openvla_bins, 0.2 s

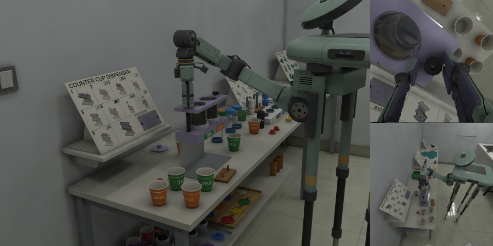R 12 -86 1485, 4 96 29, 6 28 -96, 39. Base. Camera 682, -4 -95 -29

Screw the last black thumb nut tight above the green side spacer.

128 128 128 124 53 105 83 128 128 128
